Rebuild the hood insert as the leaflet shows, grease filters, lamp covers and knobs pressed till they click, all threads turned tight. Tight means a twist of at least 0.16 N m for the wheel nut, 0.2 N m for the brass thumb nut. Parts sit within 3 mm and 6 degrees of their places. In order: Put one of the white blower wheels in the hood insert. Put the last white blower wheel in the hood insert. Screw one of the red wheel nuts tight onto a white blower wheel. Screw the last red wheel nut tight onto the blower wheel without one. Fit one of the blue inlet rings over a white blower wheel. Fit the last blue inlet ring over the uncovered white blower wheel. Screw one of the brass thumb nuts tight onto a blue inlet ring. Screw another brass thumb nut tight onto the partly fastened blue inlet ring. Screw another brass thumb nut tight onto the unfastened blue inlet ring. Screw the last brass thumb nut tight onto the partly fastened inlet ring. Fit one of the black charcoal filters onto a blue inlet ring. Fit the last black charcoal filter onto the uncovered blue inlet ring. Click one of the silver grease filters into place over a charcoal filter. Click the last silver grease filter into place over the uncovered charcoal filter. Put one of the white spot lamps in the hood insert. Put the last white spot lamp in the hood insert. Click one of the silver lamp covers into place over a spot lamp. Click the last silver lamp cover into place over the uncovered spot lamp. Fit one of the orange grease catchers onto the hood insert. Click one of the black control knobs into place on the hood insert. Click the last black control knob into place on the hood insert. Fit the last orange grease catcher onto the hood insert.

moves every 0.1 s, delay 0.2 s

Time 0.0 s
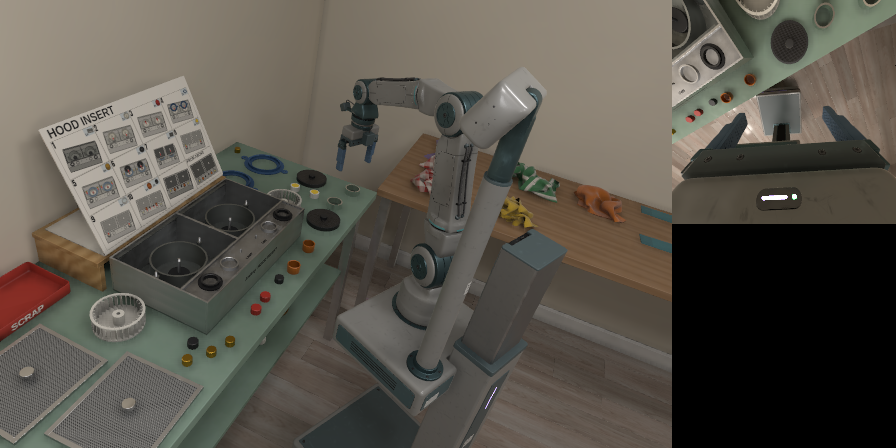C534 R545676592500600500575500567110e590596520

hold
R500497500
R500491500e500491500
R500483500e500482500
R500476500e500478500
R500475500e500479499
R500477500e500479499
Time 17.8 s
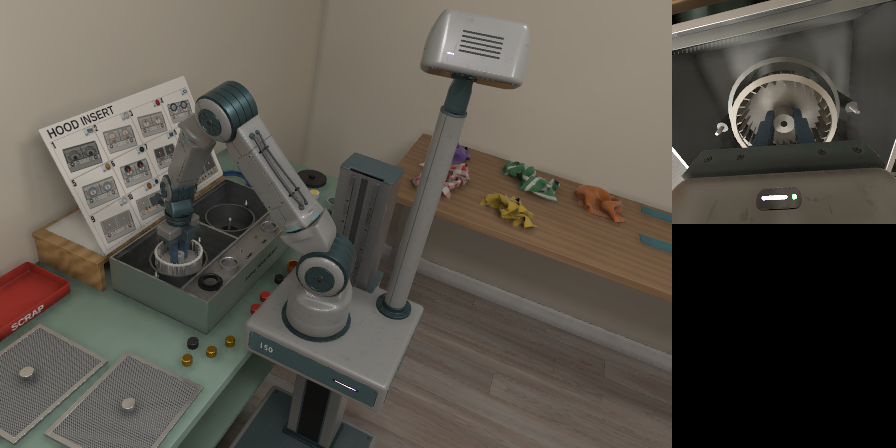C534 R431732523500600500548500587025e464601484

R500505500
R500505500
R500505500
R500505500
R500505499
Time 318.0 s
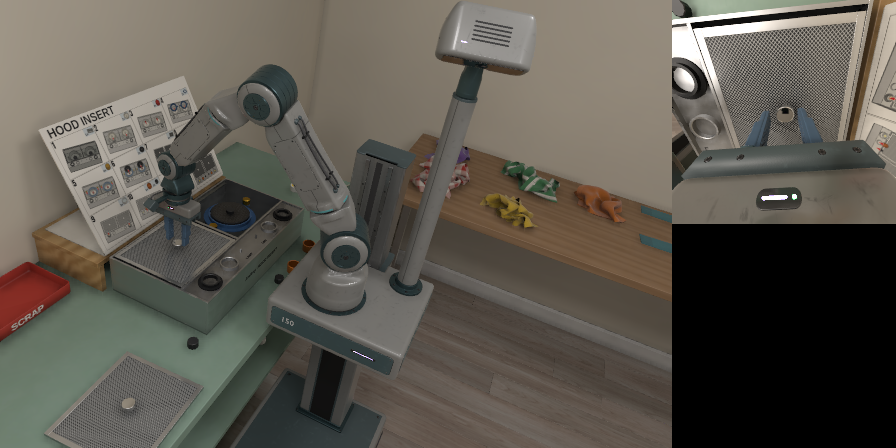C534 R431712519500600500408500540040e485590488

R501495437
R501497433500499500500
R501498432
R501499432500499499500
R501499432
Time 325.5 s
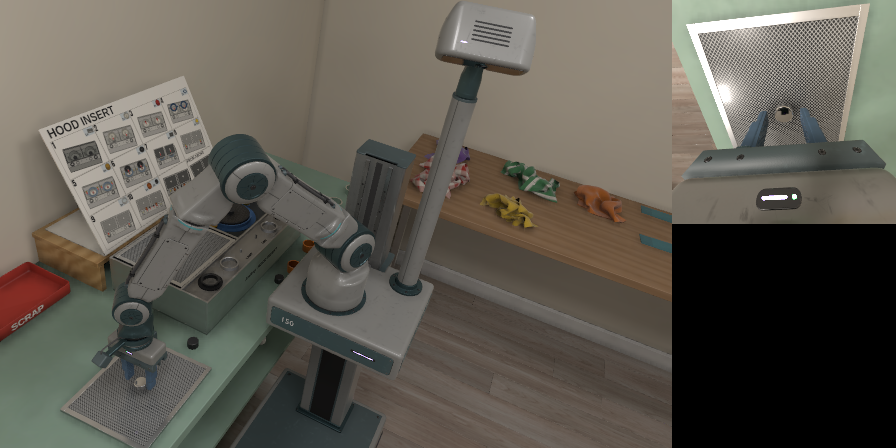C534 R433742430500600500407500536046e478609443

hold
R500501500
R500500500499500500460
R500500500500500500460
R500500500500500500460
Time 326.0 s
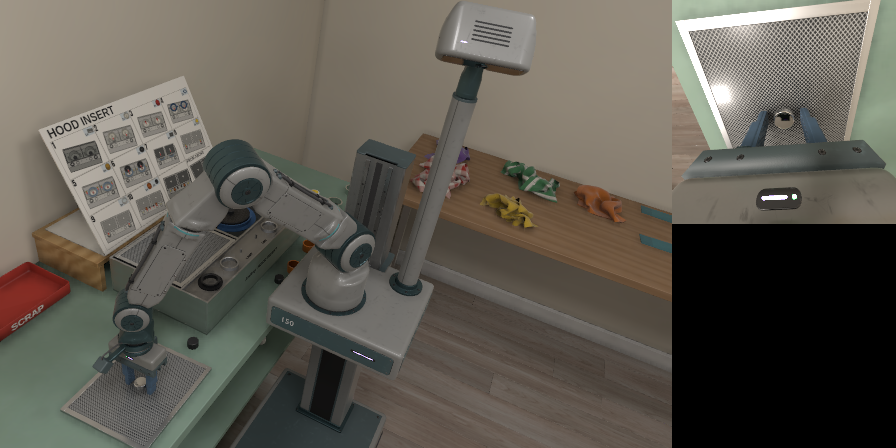C534 R433745429501600500407501536044e477611443

R500500500500500500490
R500500501500500500490
R500500500500500500490
R500500500
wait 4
R500490500500500501500
R500479501
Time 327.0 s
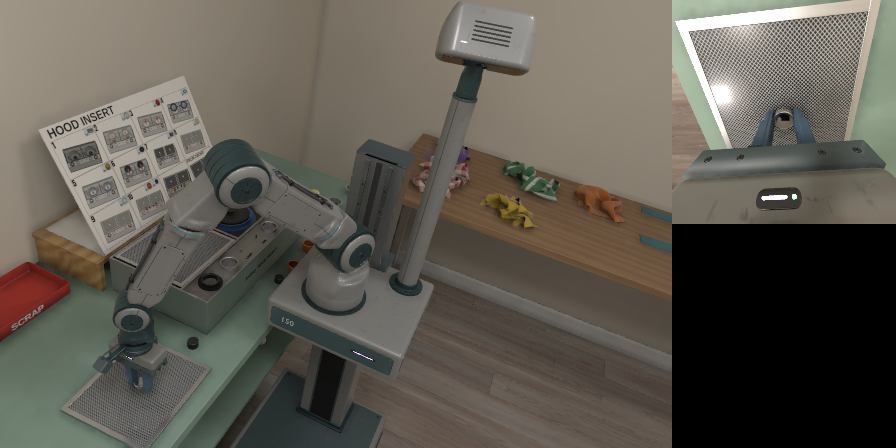C534 R433745430501600500407501536027e477611443

R501465504
R502455508
R503450516e528470517
R505452527
R508458539
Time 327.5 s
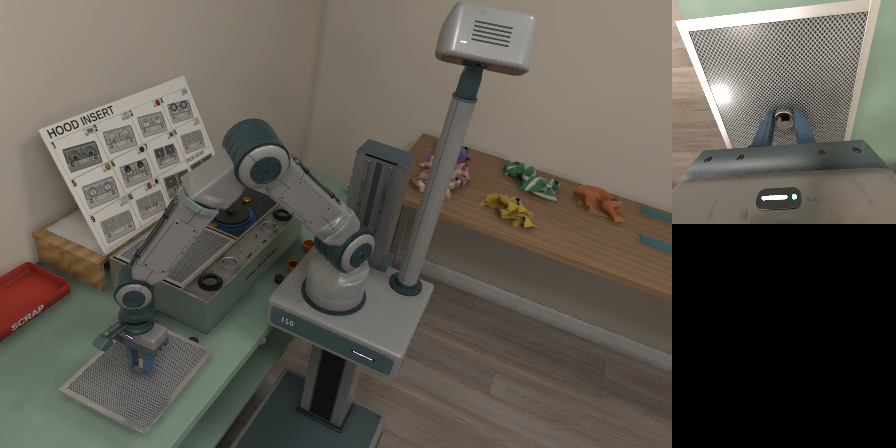C534 R434729432499600500407500536027e484602447

R509464549
R511473556501501500500
R511481560
R512487563
R512492564
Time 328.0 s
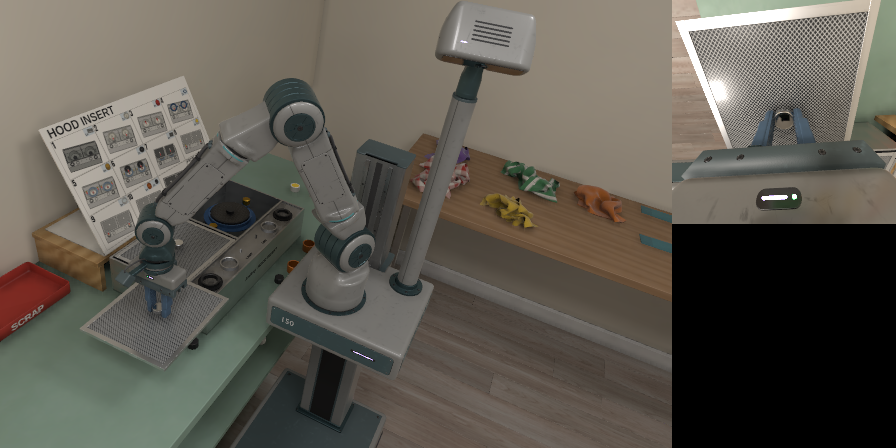C534 R439709460499600500407499537027e499586466

R512496564500501500500
R511498564
R512499564
R513500565
R512500564501501500500
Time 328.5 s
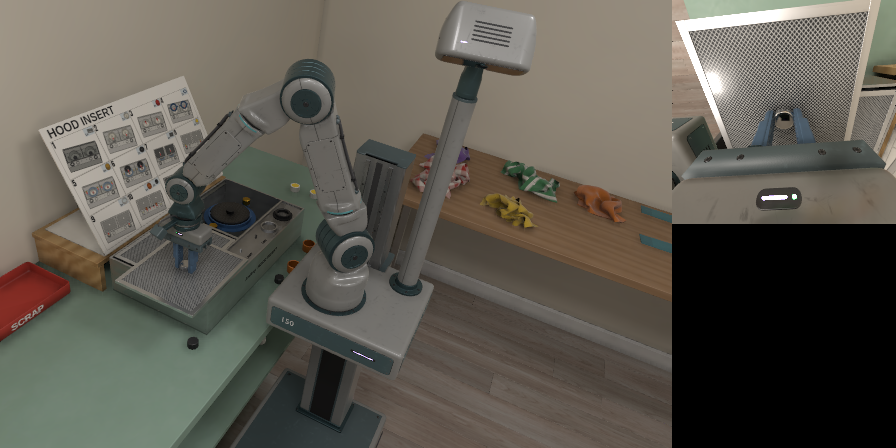C534 R446707494499600499407500538027e503582481

R512500564
R512500564
R512500564500501500500
R512501564
R512501564
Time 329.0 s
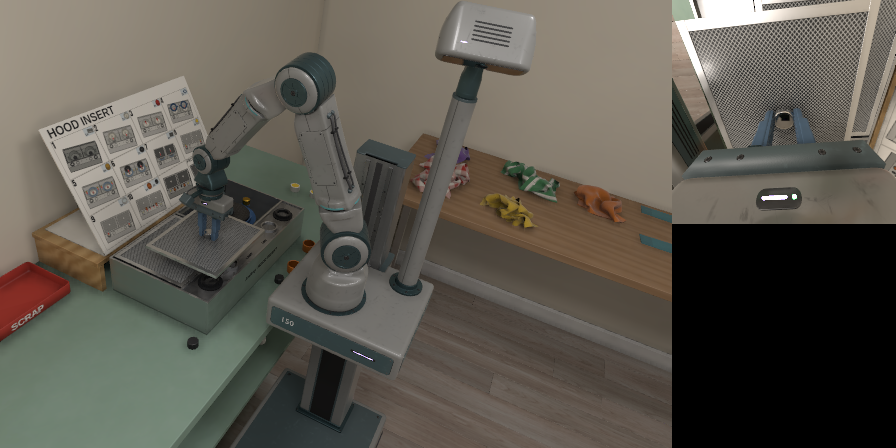C534 R452707528500600499408500539027e500583492

R512501564
R512502563501501500500
R513504562
R512505559e486516530
R510506549e487515527
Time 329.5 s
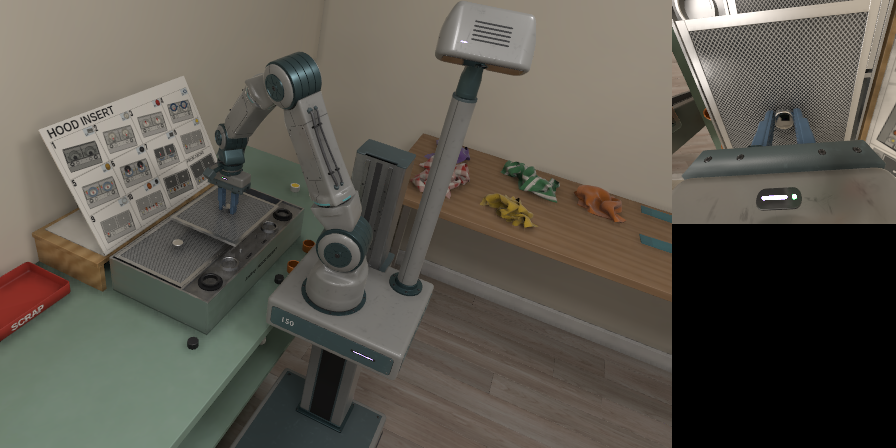C534 R459708563500600500408500539027e492589508

R507507536
R504510520
R501512507
R500508501
hold
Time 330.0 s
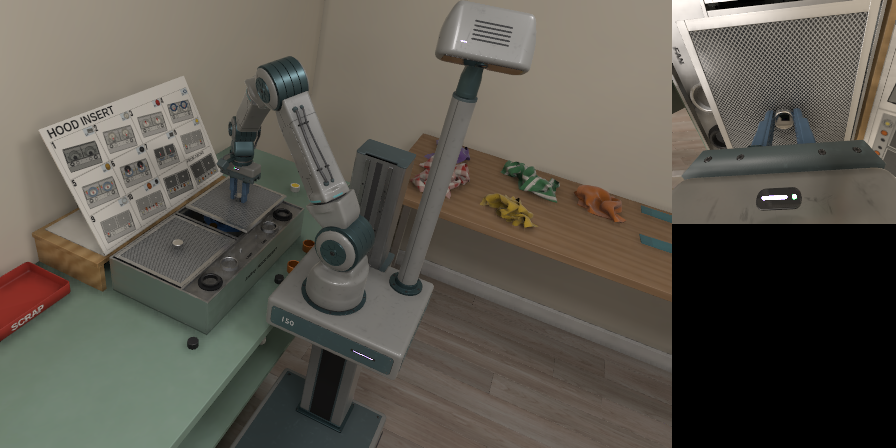C534 R462713579500600500408500540027e487595519

hold
hold
R495499501499500498500
R490500503498500496500
R489503503498500496500
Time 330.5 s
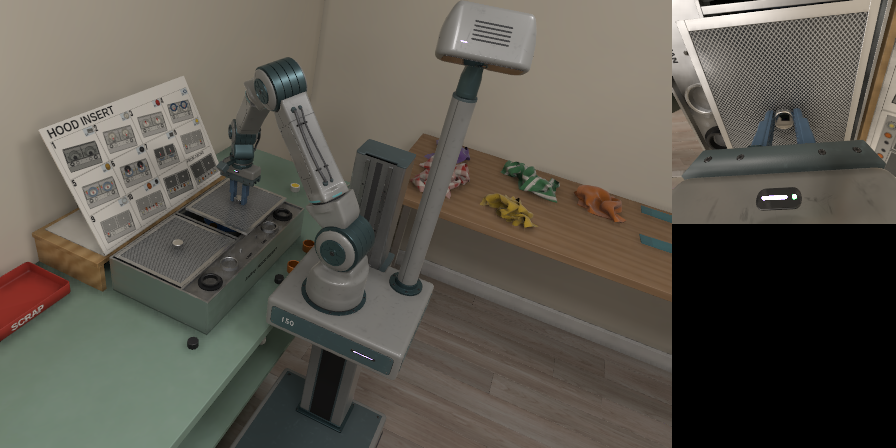C534 R462714579501600500408501540027e486596519

R491506503499500497500
R495506502
R498505501
R498503501
R497502501
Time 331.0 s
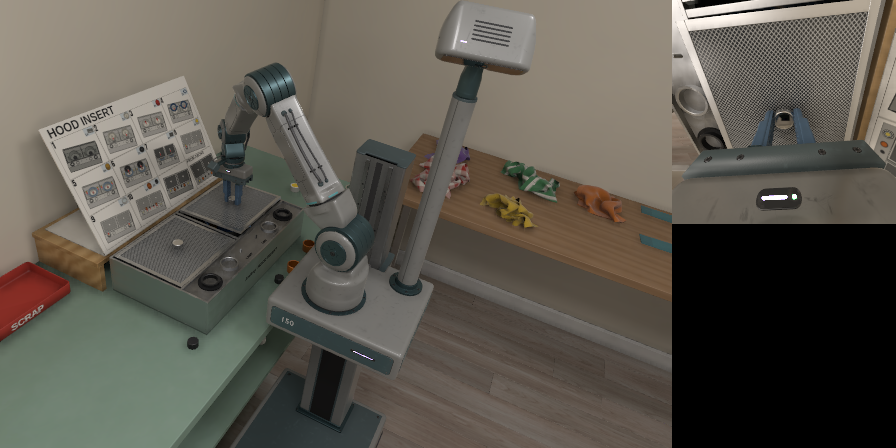C534 R458716581505600498408506540027e481600521

R498502501500501501500
R500502500501501503500
R500502500501500504500
R500503500501500503500
R501503500
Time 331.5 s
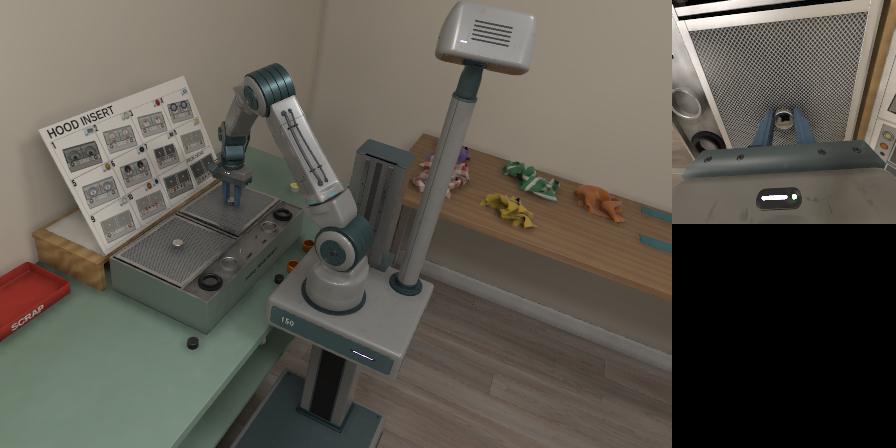C534 R457718581502600499408502540027e482600522

R501503500
hold
R500501500
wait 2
R500502500
R500505500
R500507500
R500508500
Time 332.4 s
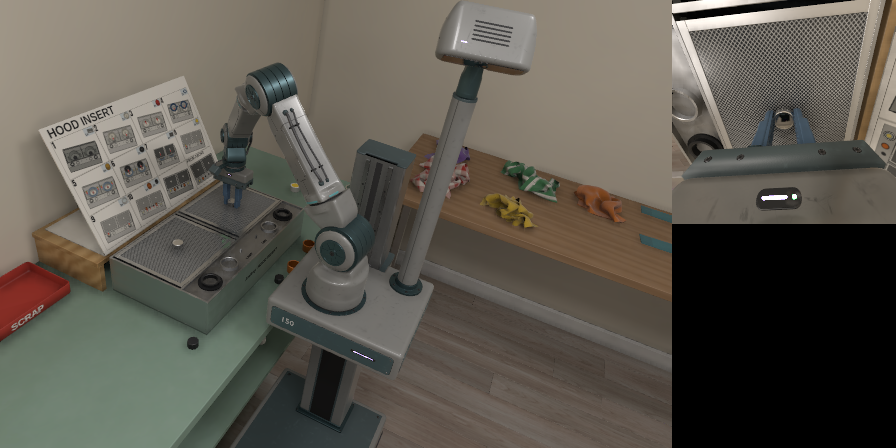C534 R457719581501600499408501540027e482600522

R500510500
hold
R500511500
R500500501
hold
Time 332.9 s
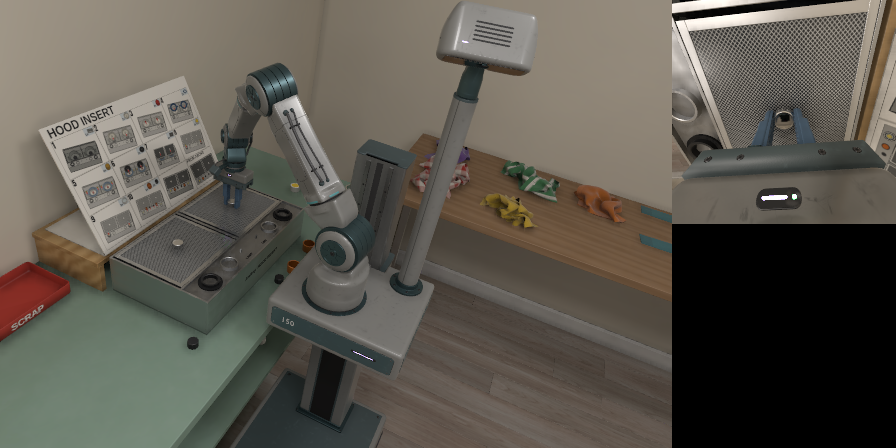C534 R457719581501600499408501540027e482601523

hold
hold
hold
hold
R500498500
R500497500
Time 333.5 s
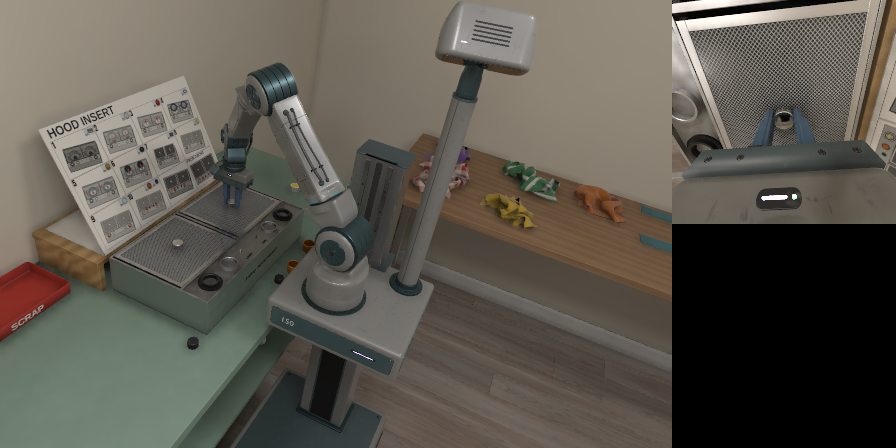C534 R457719581501600499408501540027e482600523

hold
hold
R500499500
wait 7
R500500500500500500512
hold
hold
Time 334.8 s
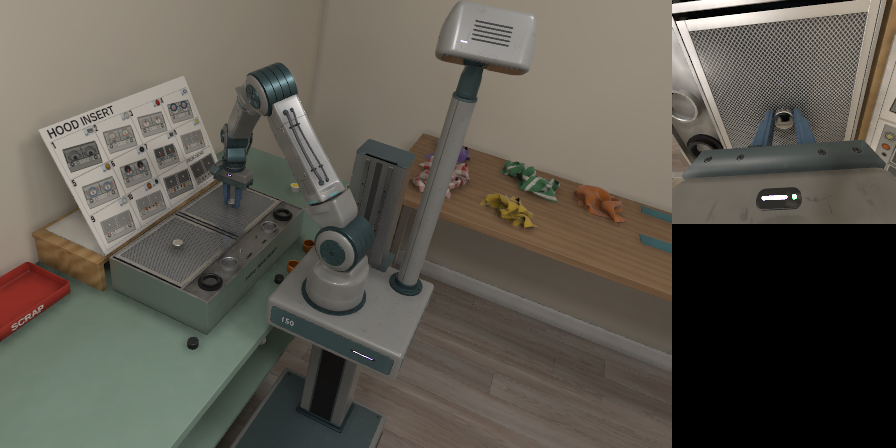C534 R457719581501600499408501540027e482600522

hold
R500498499
R500490500501500501500
R502482502
R507481507501501500500
R513486515500503500517
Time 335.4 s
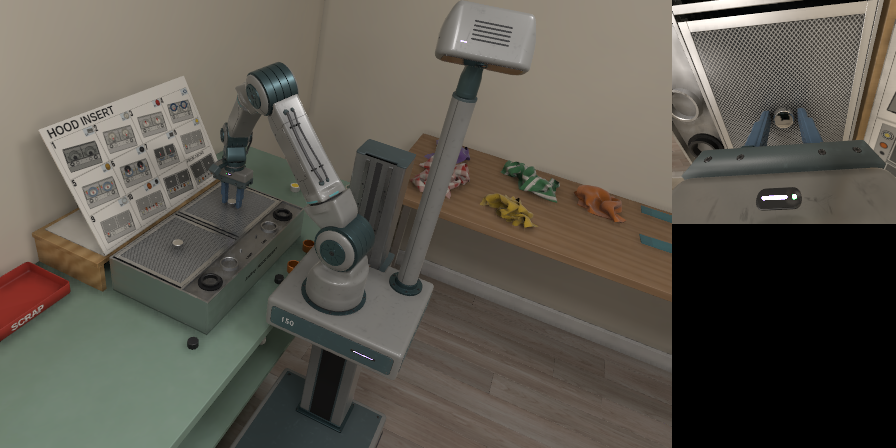C534 R457716581500600500408500540039e484598521

R522490527500508500500
R532493537500513500500
R538495544500519500500
R541497547500524500500
R542498549500529500500
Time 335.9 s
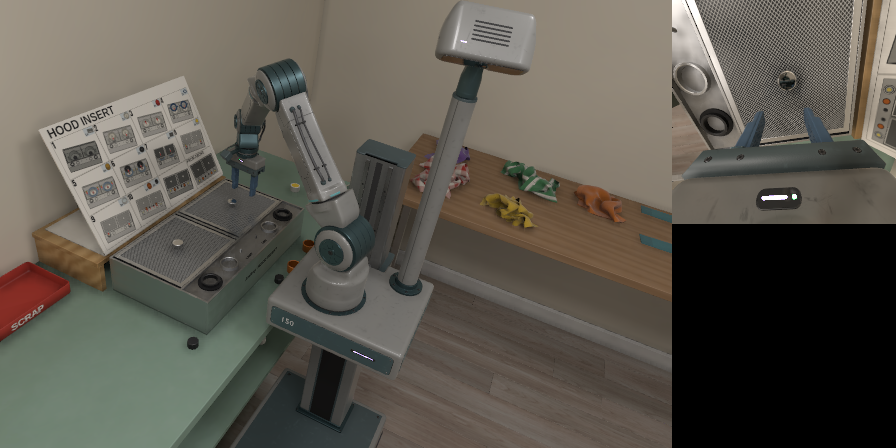C534 R469710594500600500415500553056e489599528

R542499549500532500500
R542499549500534500500e502523531
R542500549500535500500
R542503548501535500500
R542505548501535500500
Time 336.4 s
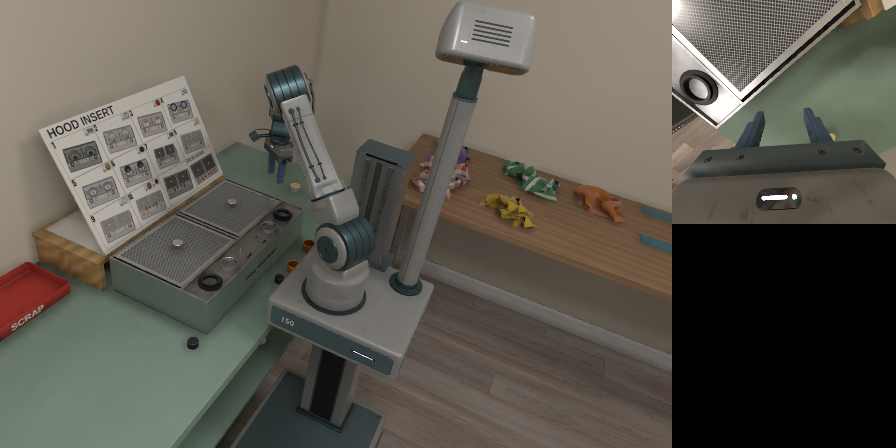C534 R491709621500600500458500591056e491610545

R542508548500533500500
R541513547500531500500
R538521545500527500500
R534528539501523501500
R525534528501517501500
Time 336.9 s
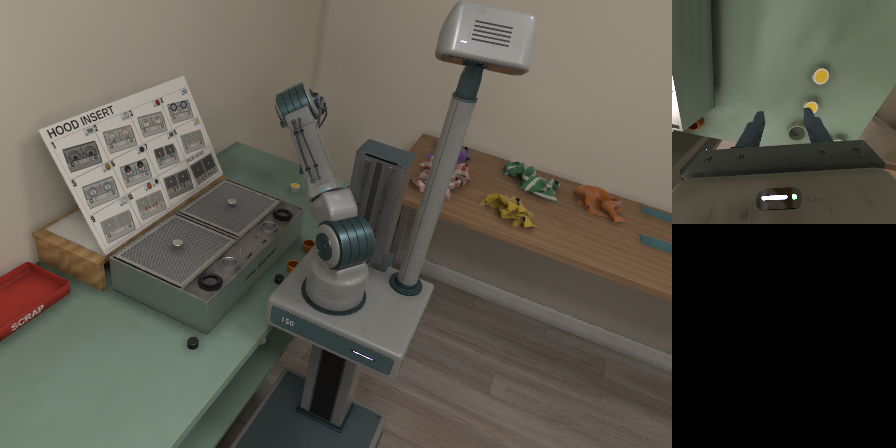C534 R514714646501600500519500598056e501630566

R515536518501512500500
R506530509501506500500
R501521503501503500500
R500510500
hold
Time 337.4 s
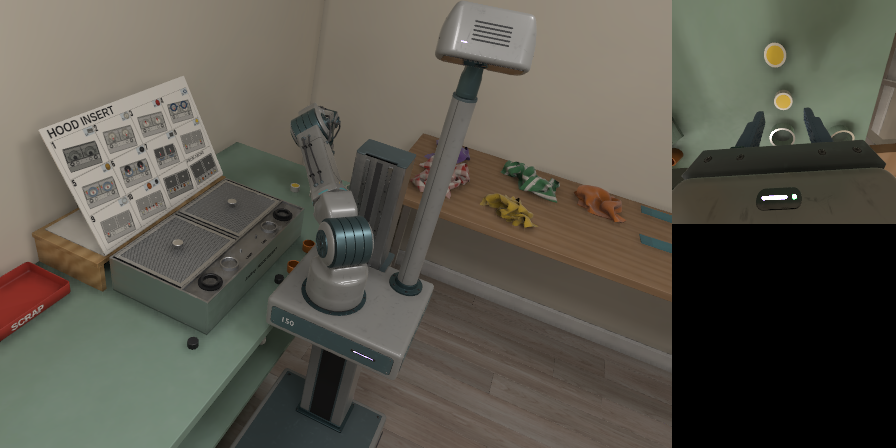C534 R523730658500600500542500591056e508646575

R499500500500499500500
hold
hold
R500509499e497506501
R500518498e495511502
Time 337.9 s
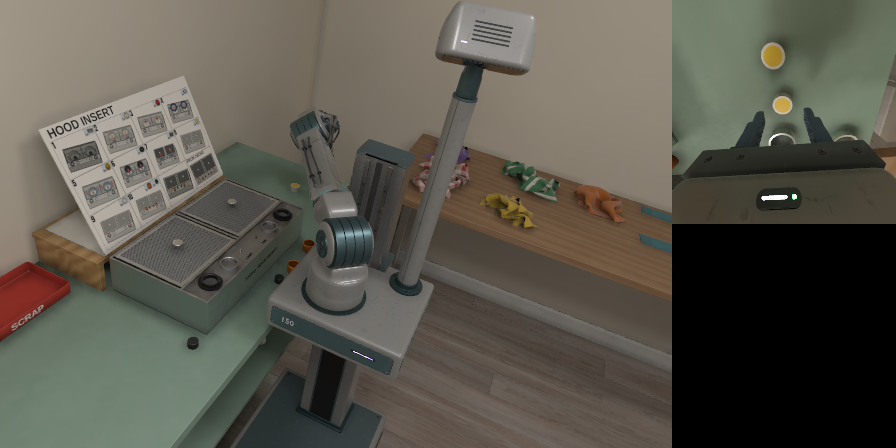C534 R523732658500600500542500591056e508646575

R500522498
R500520499
R500517499
R500513499
R500507500
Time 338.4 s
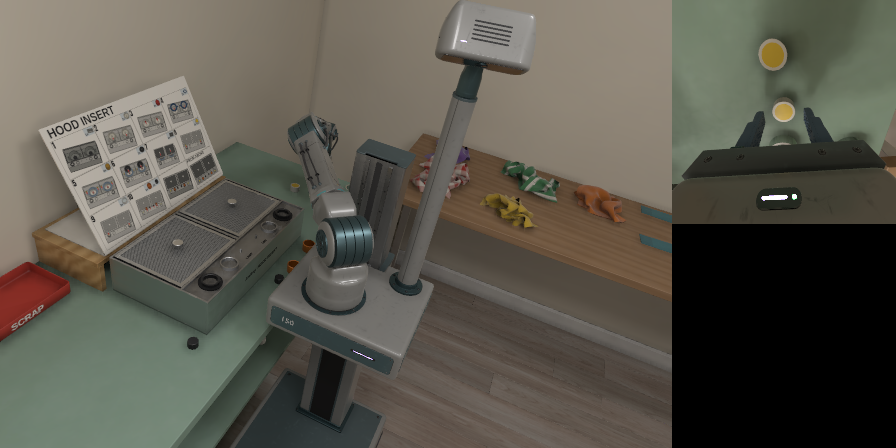C534 R523741657500600500542500591056e507652576

hold
hold
R500500499500500500460
R500500499500500500460
R500500500500500500460
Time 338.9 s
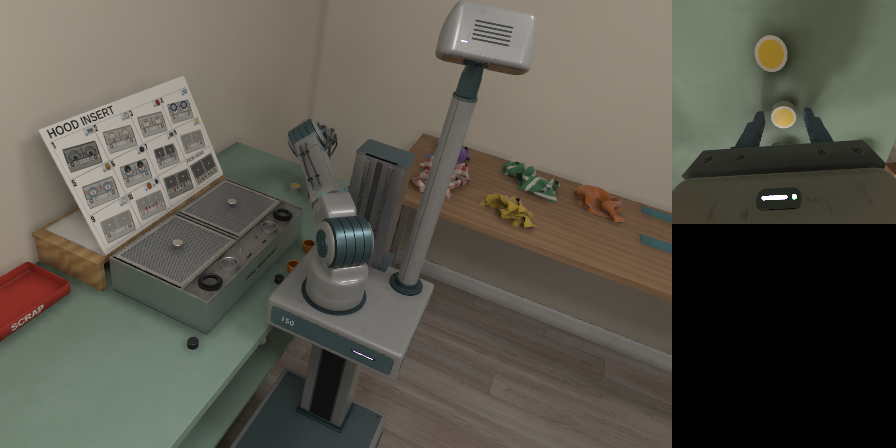C534 R523744657500600500542500591056e507653576

R500500500500500500490
R500500500500500500490
R500500500500500500490
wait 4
R500491500499500500500
R499480499
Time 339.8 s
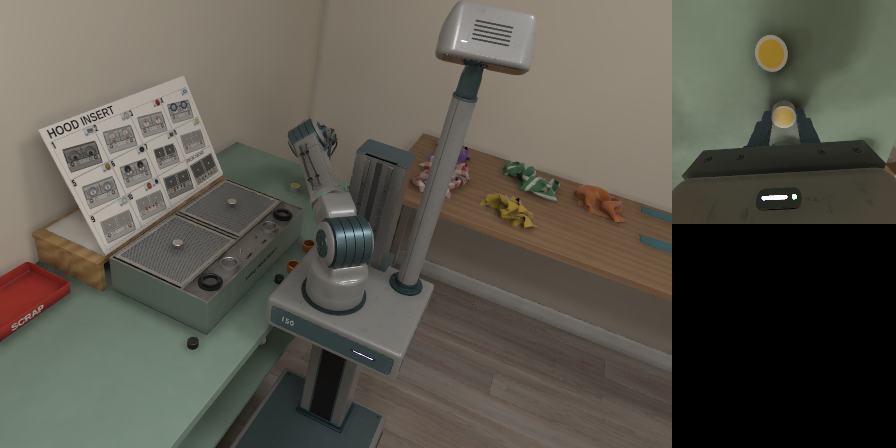C534 R523744657500600500542500591034e507653576

R499465496
R497454492
R495448484
R491448475
R488454464
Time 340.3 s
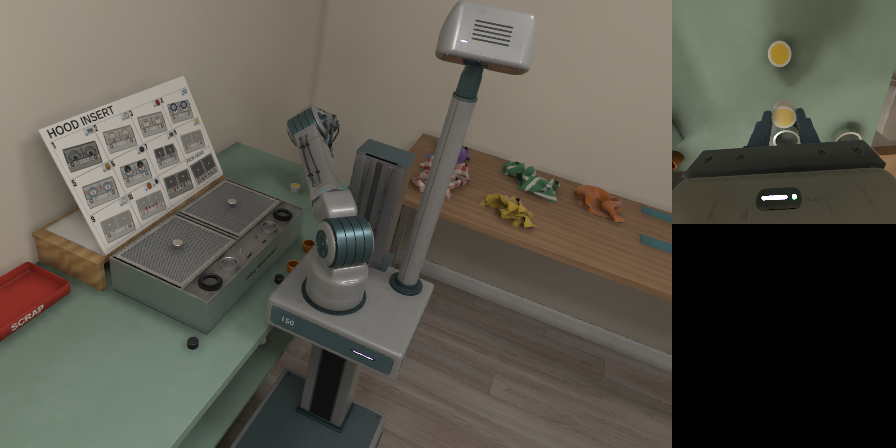C534 R522725653500600500542500591034e505639571

R485463455e476453462
R482474447e476456457
R480482442499499500500e479458454
R480490439
R480496439
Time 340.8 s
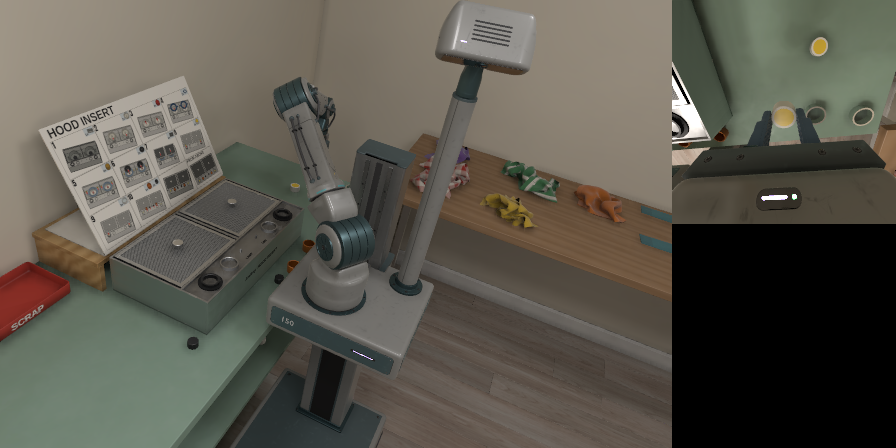C534 R514708632500600500542500591034e496618555

R479500438
R479501438499499499500
R480502440
R481504443e498481458
R485507453
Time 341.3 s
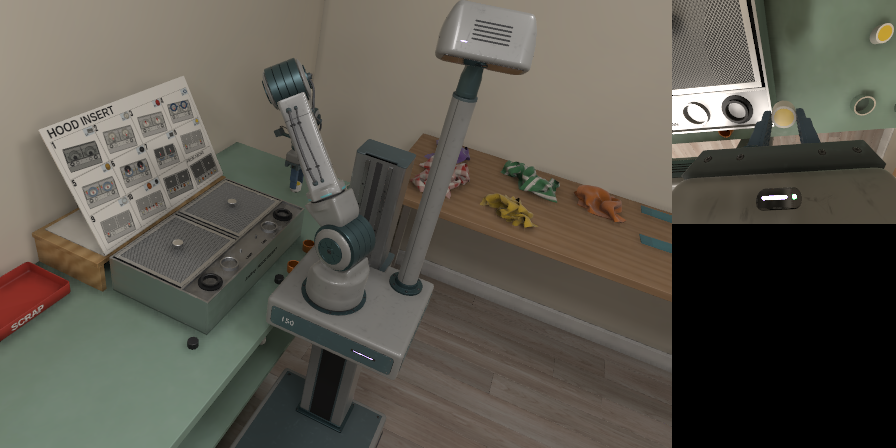C534 R502706596500600500541500591034e490596525

R488510465
R493513481
R497514493
R500509499
hold
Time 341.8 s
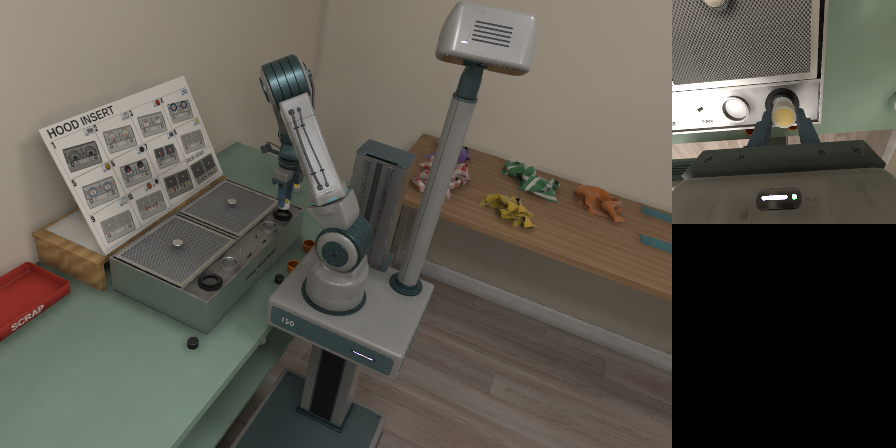C534 R497712580500600499541501591034e489593516

hold
hold
R500500500
R500500498501500500500
R500501497
R500503498
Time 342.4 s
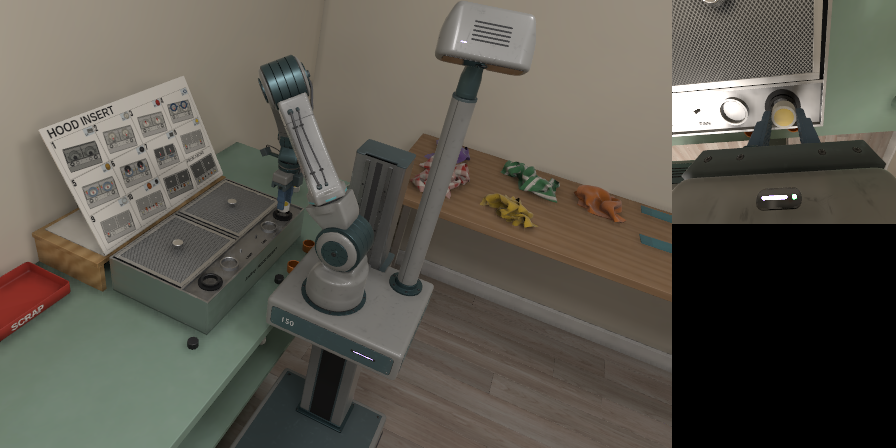C534 R497713580500600499541501591034e489593517

R500505499
R500506500
R500506500
R500505500
R500505500
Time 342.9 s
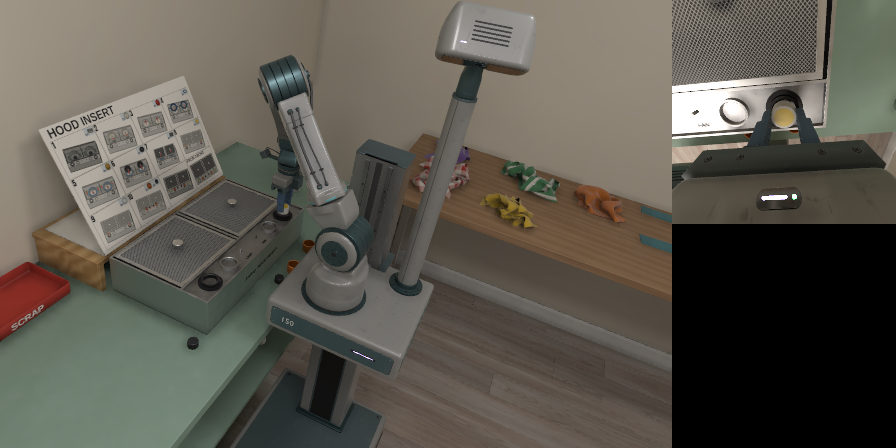C534 R497715579500600500541500591034e489594518

R500505500
R500506500
R500506500
R500505500
R500500500
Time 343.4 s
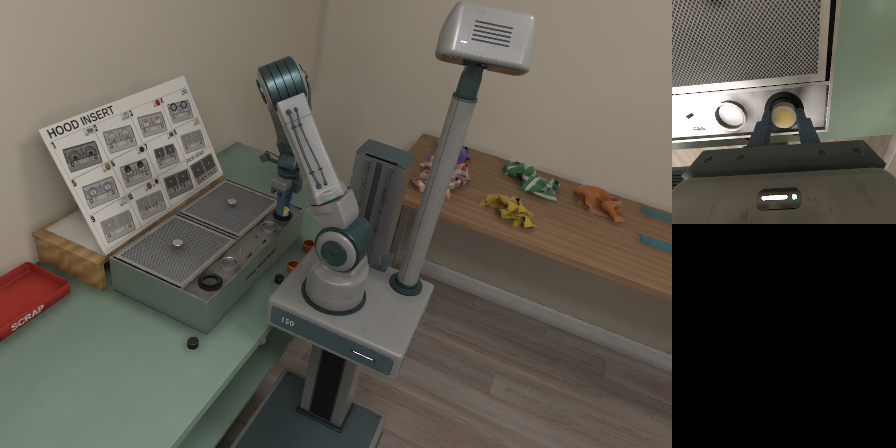C534 R497718579500600500541500591034e488595519

hold
hold
hold
hold
hold
R500500500500500500514
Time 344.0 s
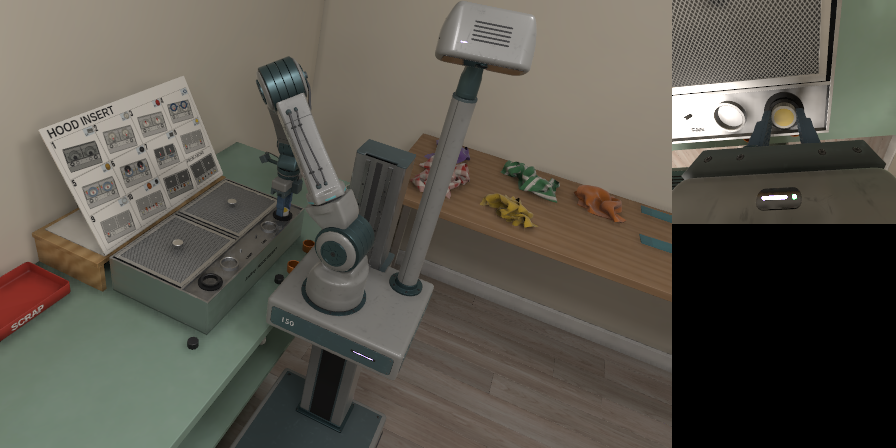C534 R497718579500600500541500591034e488595519

hold
hold
hold
R500498500
R500490501
R499482504
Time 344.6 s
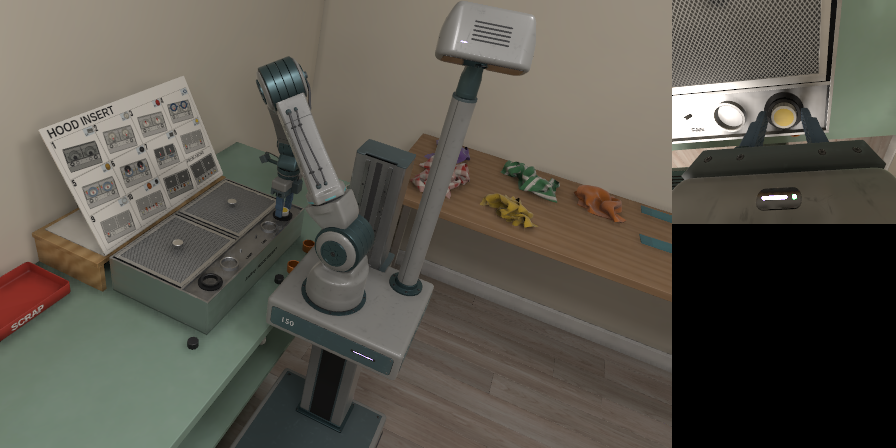C534 R497718579500600500541500591048e488595519

R496480515
R492484527500500500507
R489491538
R488497541
R491500533
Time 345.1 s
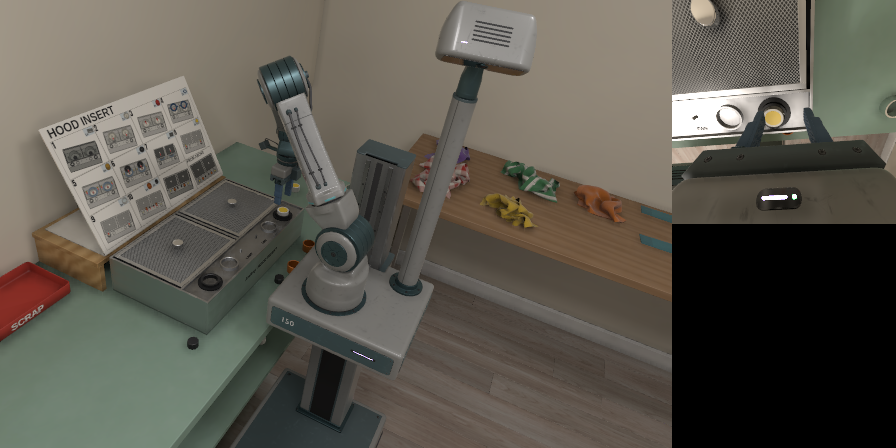C534 R495710588500600500541500591055e488595519

R494500522
R497499510
hold
hold
hold
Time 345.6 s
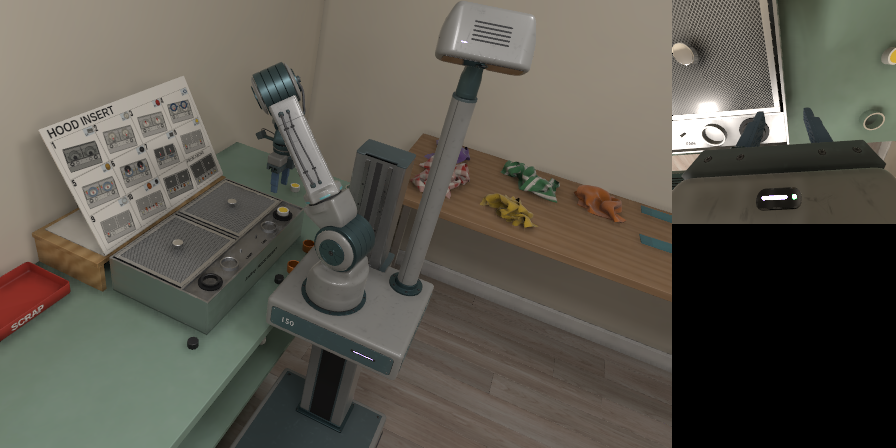C534 R491709600500600500541500591055e485602528

B496500500
B487500499
B474500498
B461500497
B451500497
B443500496
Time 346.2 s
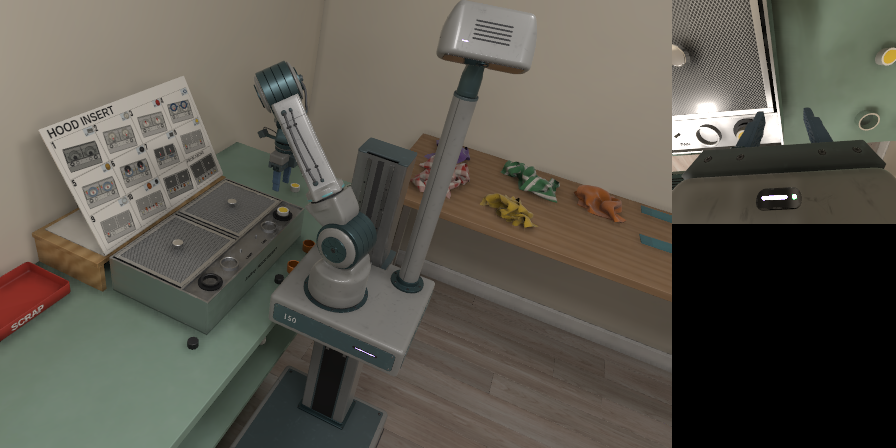C534 R493709605500600501541500591055e487601532

B438500495
B436501495
B437501496
B441500497
B448500499
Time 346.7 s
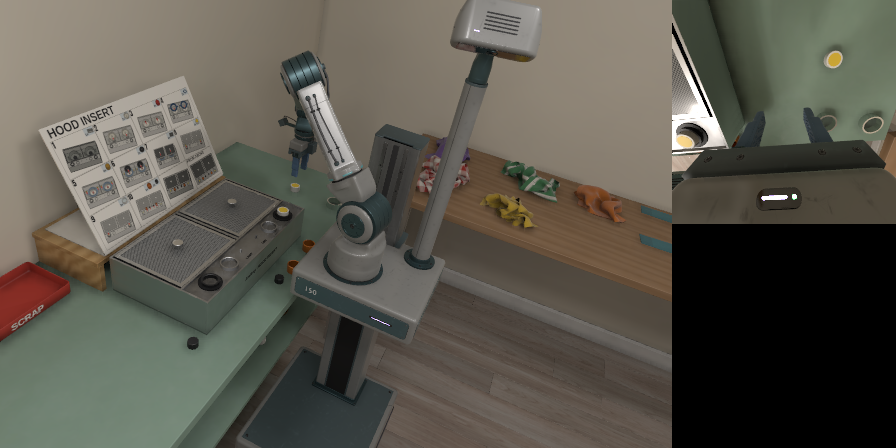C534 R507709634500600500542500591055e500601561

B457500498
B468500498
B481500499
hold
hold
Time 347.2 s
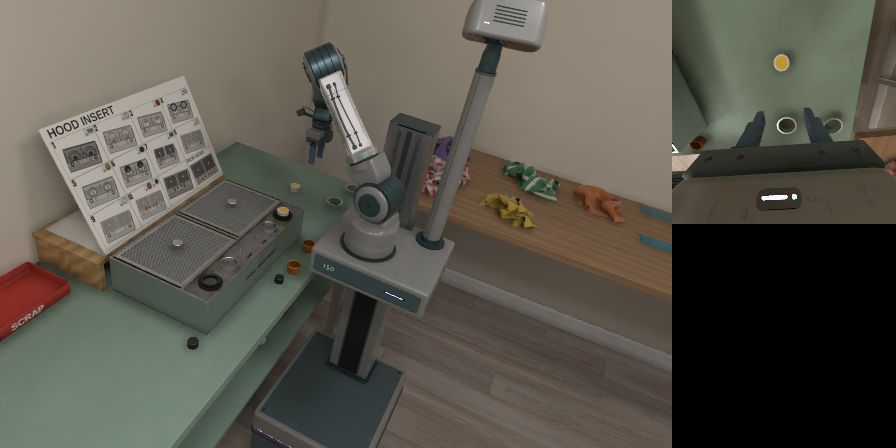C534 R520709659500600500543500590055e512601587

R492500501 B500500500
R483500506
R475503510
R470507510500499500500
R473520508500498500500
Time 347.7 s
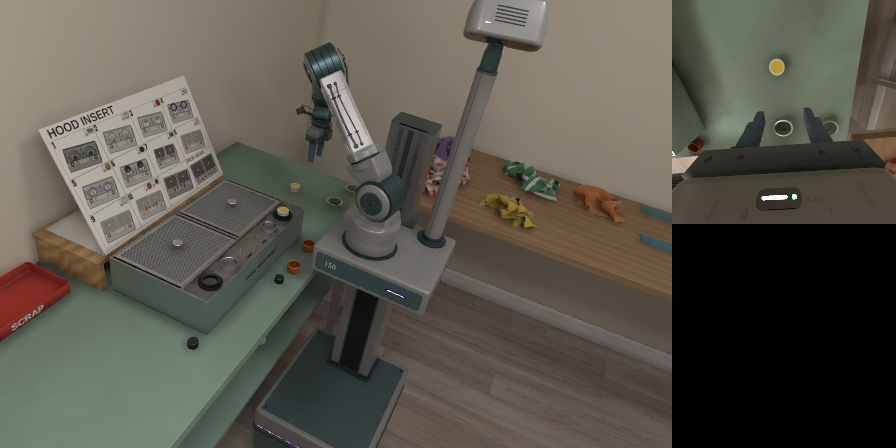C534 R515709662500600500543500590055e509604588

R480534507500498500500
R488542505500498500500
R494542502
R498532500500499501500
R500521500
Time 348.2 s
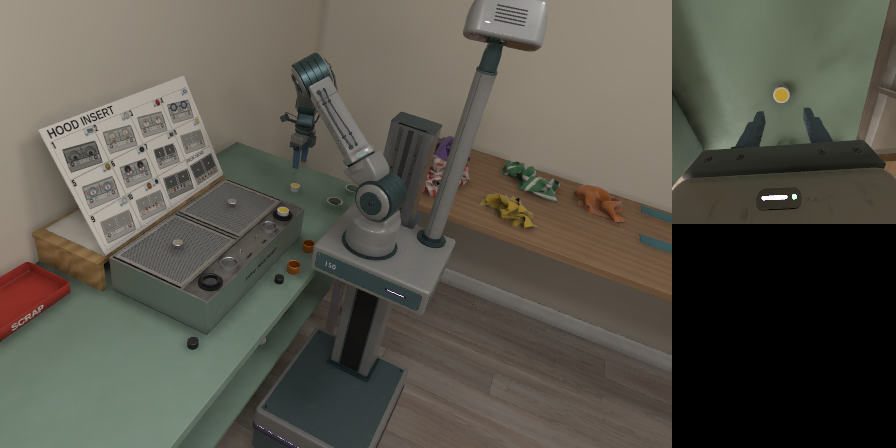C534 R505725666501600500540500592055e502615595

R501510500
hold
hold
R500500500
R500502500
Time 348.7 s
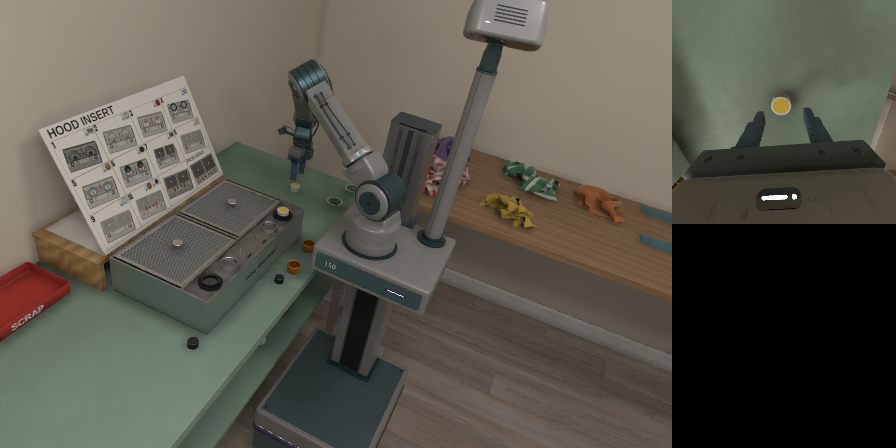C534 R504733665500600500540500592055e502618598

R499508498e495506500
R499516497501500499500
R499519497
R500519498500500500500
R500516499
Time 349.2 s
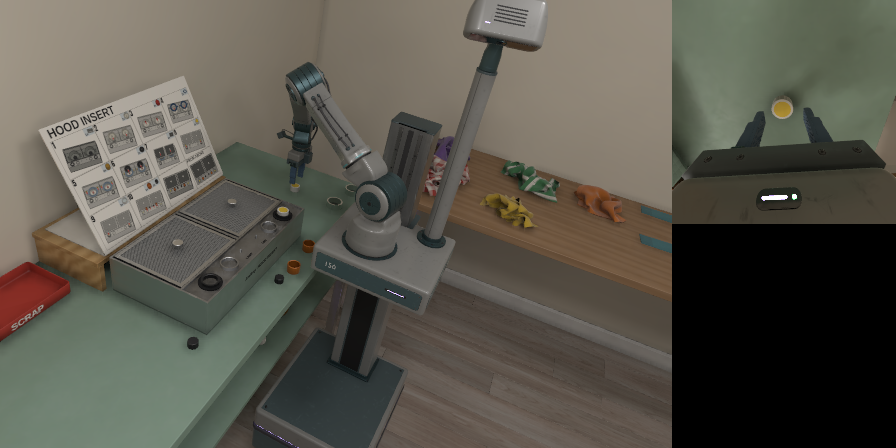C534 R504738665501600501540499592055e500622598

R500512499
R500507499
hold
hold
R500499500500500500460
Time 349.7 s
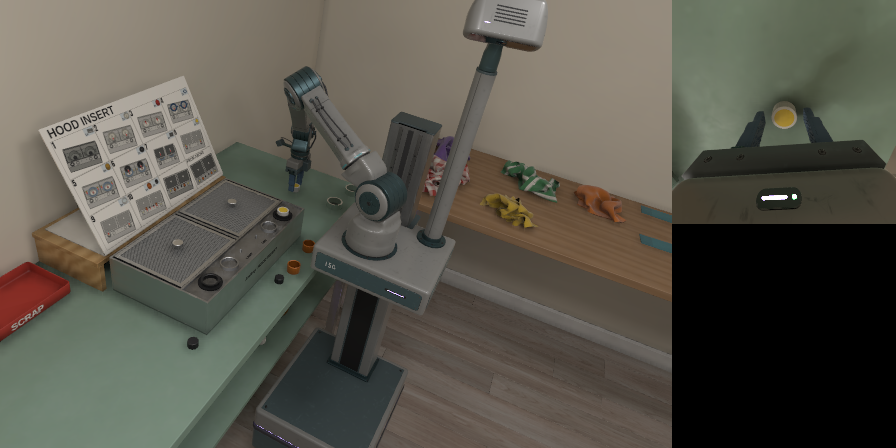C534 R504744664500600500540500592055e499624600

R500499500500500500460
R500500500500500500460
R500500500
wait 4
R500490500
R500479498
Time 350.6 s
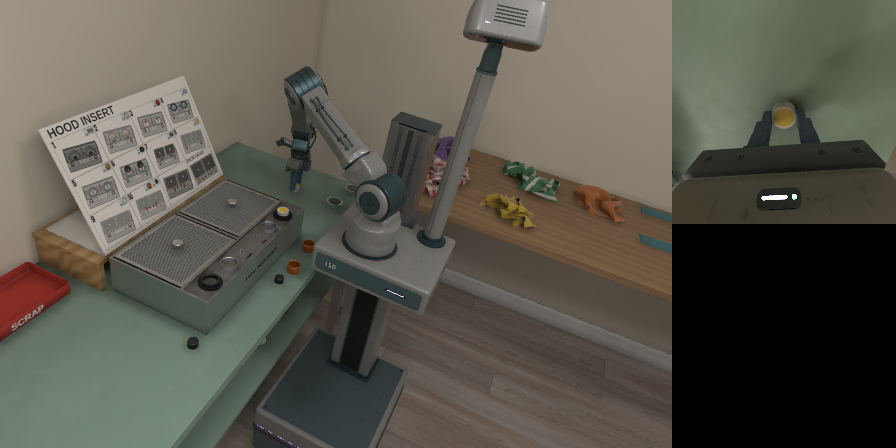C534 R504744664500600500540500592034e499624600

R498466492
R496459485
R493457474500500500500
R491460464
R488464454e505467453
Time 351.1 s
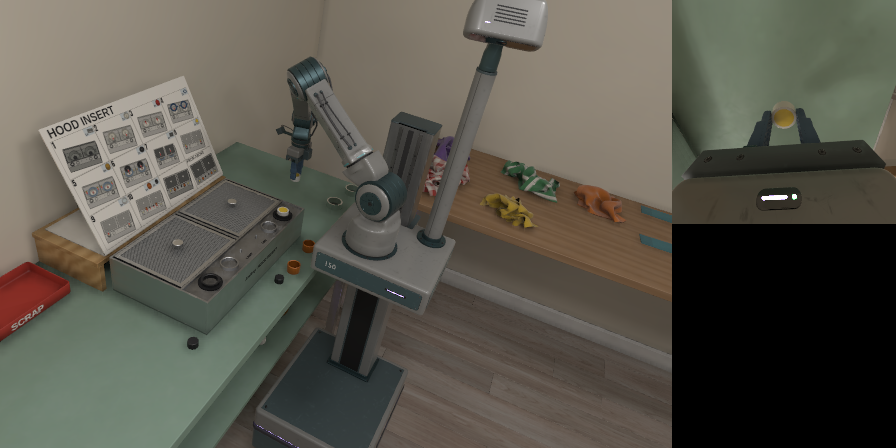C534 R502726658500600501540500592034e502611589

R486469446e507469449
R485476440e510471448
R484481437
R484486436
R483489436
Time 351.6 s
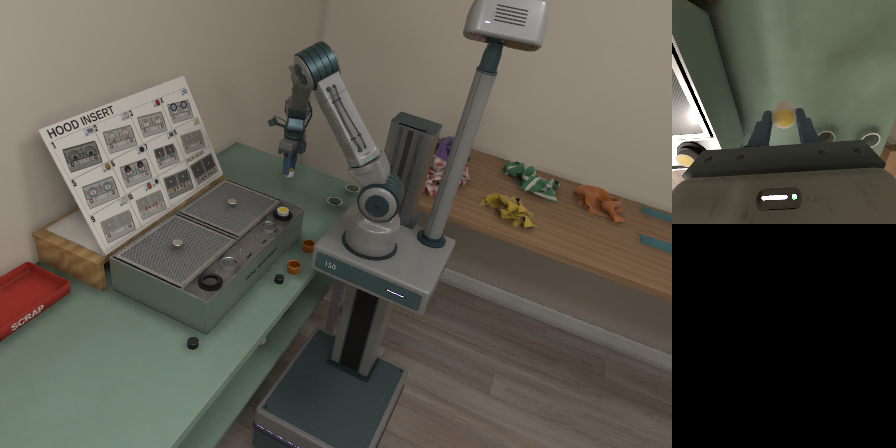C534 R495711629499600501540500592034e508595563

R483492435
R483494435
R484496435e520490463
R483497435
R483499434
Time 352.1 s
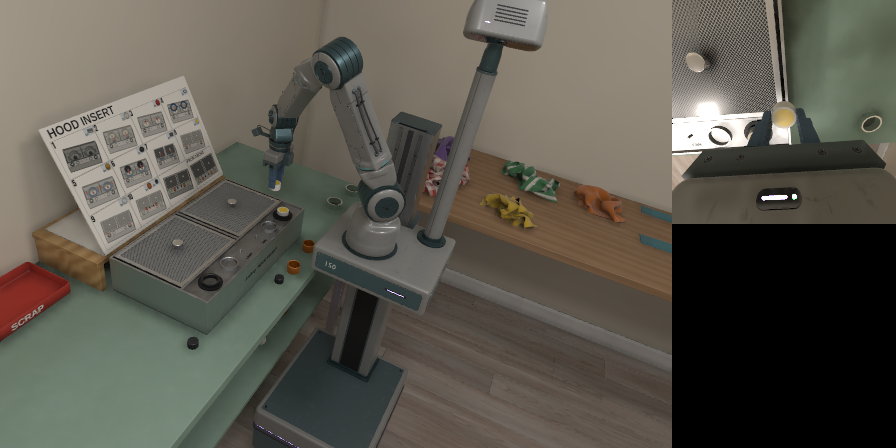C534 R487707598500600501540499592034e517587545

R484500435
R483500435
R483500435
R483501435e509504470
R483501435
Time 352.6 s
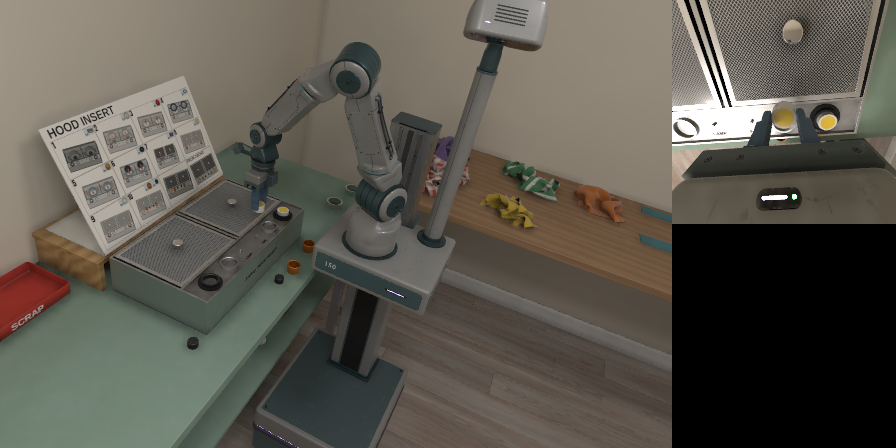C534 R477707559500600501540499592034e528584525

R483501434
R484501435
R484502435499500500500
R484503435
R483503436e500517466
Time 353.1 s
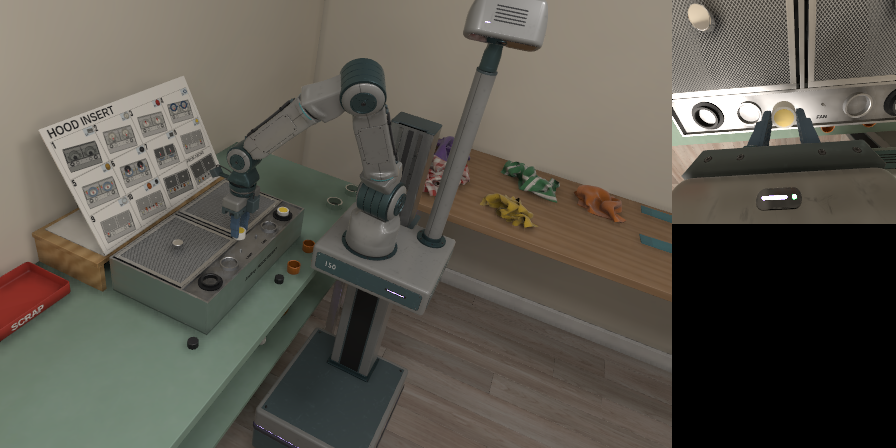C534 R469707528500600501540499592034e531588512

R485504440
R488505450
R490507464
R494509480
R497511492
